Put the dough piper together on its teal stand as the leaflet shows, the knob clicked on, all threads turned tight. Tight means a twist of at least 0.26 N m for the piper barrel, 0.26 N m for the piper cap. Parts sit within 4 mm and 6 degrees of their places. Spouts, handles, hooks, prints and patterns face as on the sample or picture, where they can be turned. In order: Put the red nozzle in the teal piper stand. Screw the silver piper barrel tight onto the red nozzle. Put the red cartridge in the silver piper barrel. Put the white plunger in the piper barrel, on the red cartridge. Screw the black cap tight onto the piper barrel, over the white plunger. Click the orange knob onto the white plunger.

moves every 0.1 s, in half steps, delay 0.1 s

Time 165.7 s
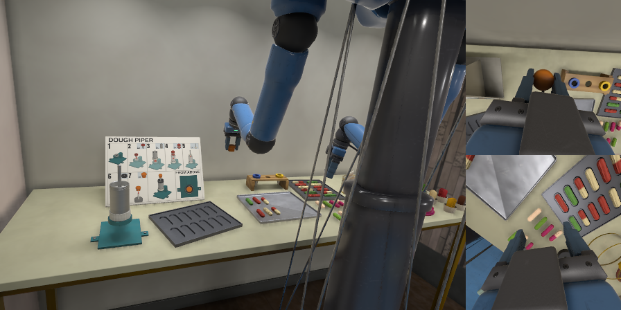C516 R618598547482598504521500598077e643558464 L506582581493594534597499523037e530551482

R604540501500474487500 L499392502
R604540501500474487500 L499394502
R604540501500474485500 L500404500
R602540503502476486500 L500418500
R593536504502478488500 L501444498
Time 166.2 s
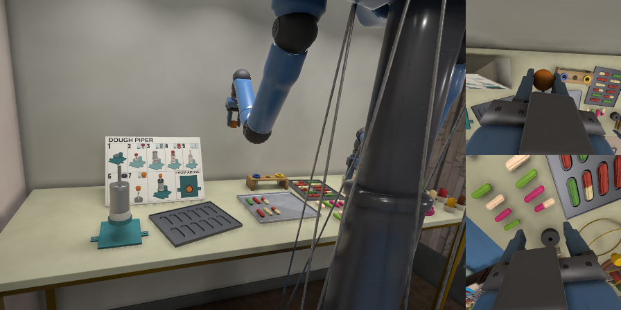C516 R647609548492600499497500600077e648559464 L506554582493594534597499523037e527545492

R580530504501480490500 L501466498
R558520501502486492500 L499484497
R534512500502492494500 L499496497
R515506498
hold
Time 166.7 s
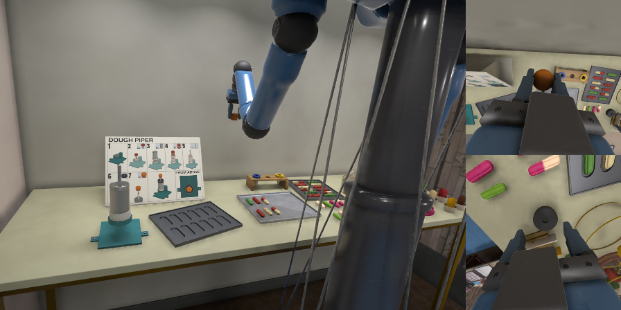C516 R663615549499600499483500599077e650558465 L506547582493594534597499523037e526541497

hold
hold
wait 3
L499498496
hold
hold
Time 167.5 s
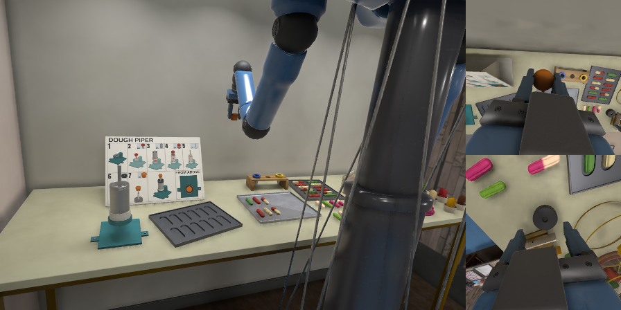C516 R663615549499600500483500599077e650558466 L506547582493594534597499523037e526541497

L501500496
R501502498
R500510500
R498522499
R497538501
R497552501
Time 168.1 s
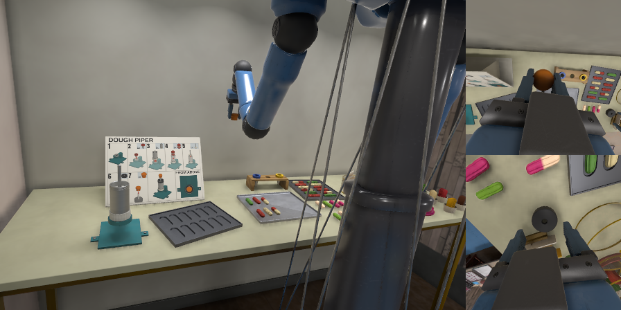C516 R663618549499600499483500599077e650558466 L506547582493594534597499523037e526541497

R497556501
R499550497
R499536497
R499524497
R501512496
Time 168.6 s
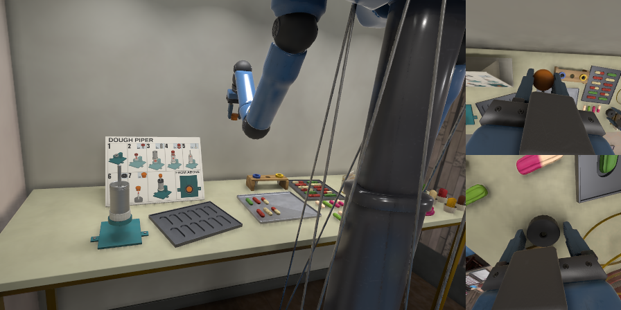C516 R663631550499600499483501599077e651558468 L506547582493594534597499523037e526541497

R501504496
hold
R499500497500500500478
hold
hold
R501500496
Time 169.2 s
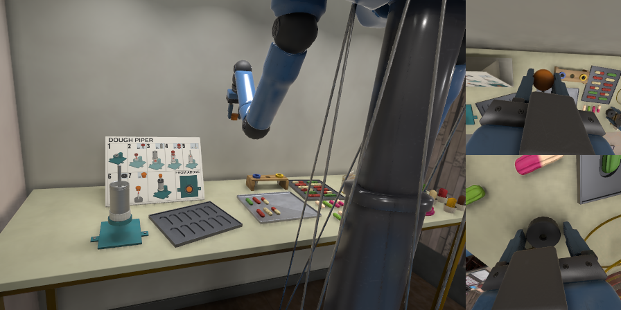C516 R663632550500600499483501599077e651558468 L506547582493594534597499523037e526541497

hold
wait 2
R499500497500500500492
hold
R501500496
hold
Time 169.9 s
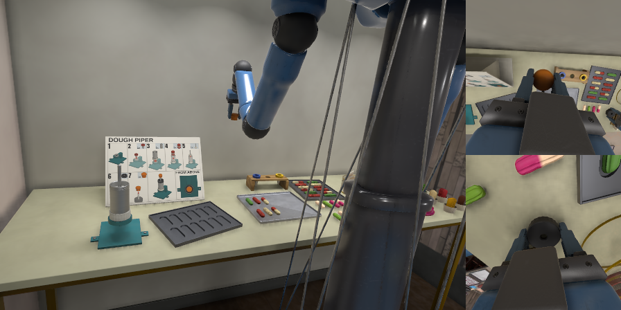C516 R663632550500600499483501599061e651558468 L506547582493594534597499523037e526541497

R501498496
R499490497
R499476497
R501450498
R499430497500498500500
R490422497500494500500
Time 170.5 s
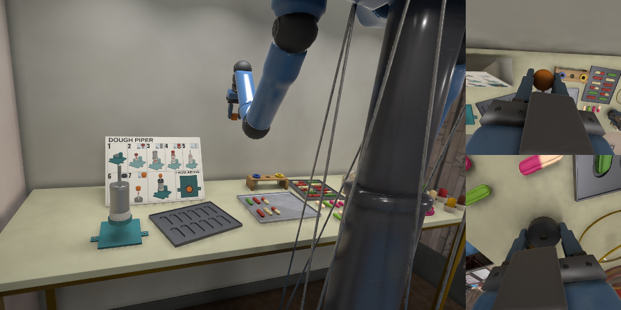C516 R663626550500600500483500599061e650558467 L506547582493594534597499523037e526541497

R478424497500490500500
R453438498500478500500
R427452498500464500500
R410458499500456500500
R401460501500452500500
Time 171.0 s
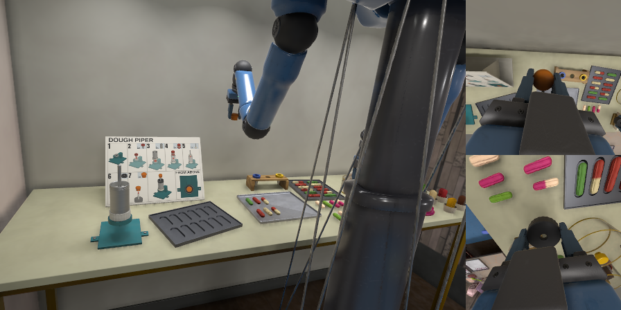C516 R653607550500600500466500594061e648558466 L506547582493594534597499523037e526541497

R399460500502452501500
R400460498502452501500
R401460501502452501500
R401460501502452501500
R401460501502452501500
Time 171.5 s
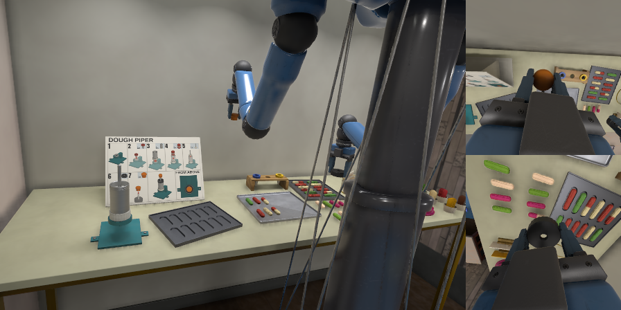C516 R625596550501600501428500570061e642557470 L506547582493594534597499523037e526541497

R401458501502452501500
R399458500502452501500
R399460500504452501500
R402460499506452502500
R402460499508452502500
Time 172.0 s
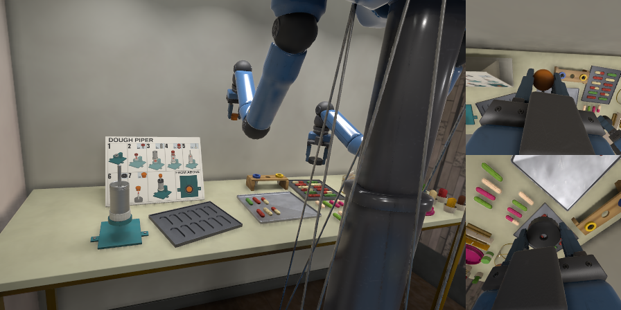C516 R598584551500600504405499530061e631553477 L506547582493594534597499523037e526541497

R401458501505452504500
R399458500503452503500
R399458500504452501500
R404460499503454499500
R413464498499458497500
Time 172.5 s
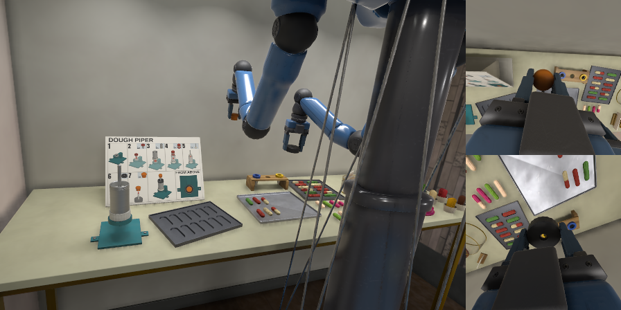C516 R570573552496600507401497484061e617546485 L506547582493594534597499523037e526541497

R425468498498464499500
R449478497498476499500
R471488497498486499500
R489494496498492499500
R499498497500498500500
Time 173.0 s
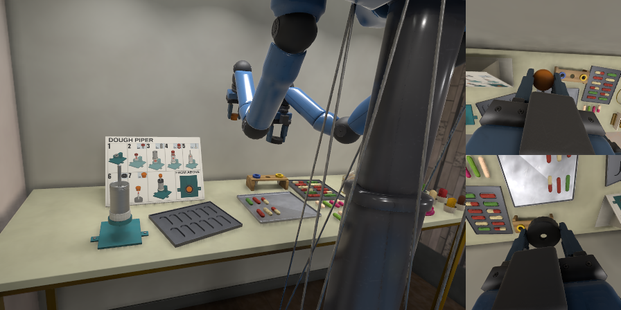C516 R553565552496600504410498457061e606537491 L506547582493594534597499523037e526541497

hold
hold
hold
B499503503
B497508508
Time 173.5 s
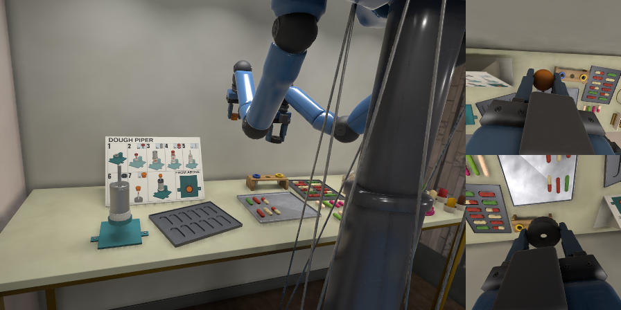C516 R552565552496600504410498456061e605537491 L506547582493594534597499523037e526541497

L497500495500500500500 B494514514
B491520519
R492500491 L492500493 B489525524
B487530529
B485533534
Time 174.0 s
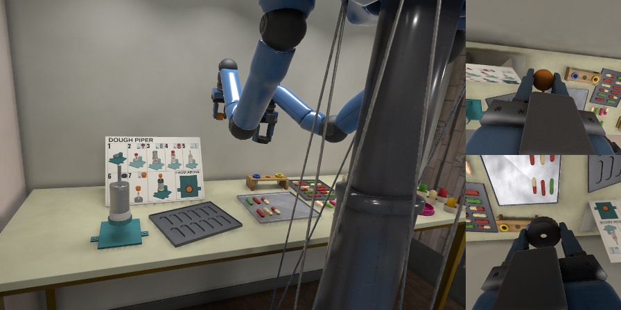C516 R534565544495600504414498450061e593537488 L486547571490594533596500530037e513541489

B483537538
B481540541
B480542543
B479544544
B479545546
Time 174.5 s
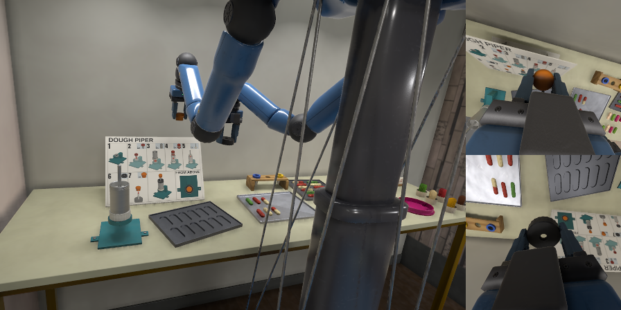C516 R495565522495600503422498437061e564537476 L444547541485594531590500544037e485541465

B479546547
B479545546
B479544544
B480542543
B482539541
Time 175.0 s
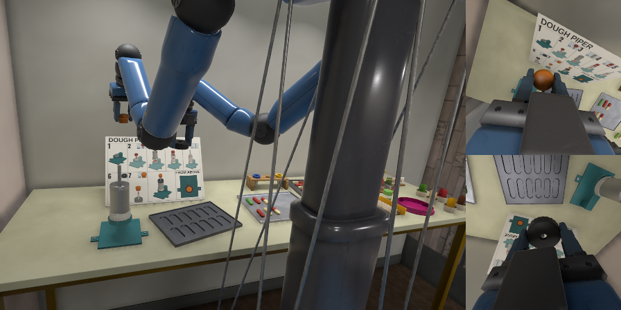C516 R456565490495600502434498424061e531537456 L401548499480594528581499559037e455541432

B484536537
B485533533
B487529529
B489524525
B492519519
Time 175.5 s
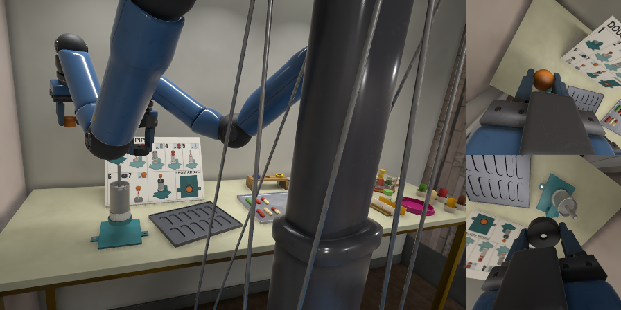C516 R430565462495600502445498417061e509537437 L376547464477594526573499569037e437541403

B494514514
B497508508
hold
hold
hold
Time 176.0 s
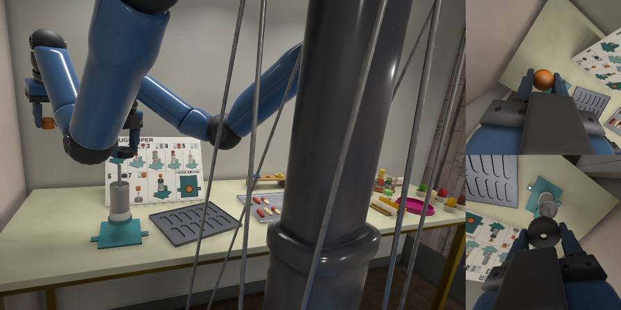C516 R424565453494600502448498415061e502537430 L369547453476594525570499571037e432541392

hold
hold
hold
R500502492501500498500 L502500494
R497506491499498497500
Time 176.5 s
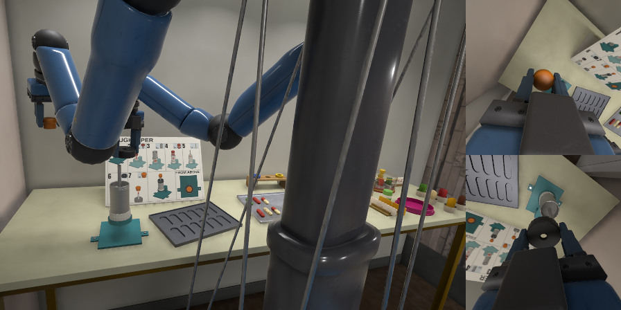C516 R424565453494600501448498415061e502537430 L370547454476594525570499571037e432541393

R490510486497496495500
R484512483498496493500
R486510483498496493500
R492508487499498496500
hold
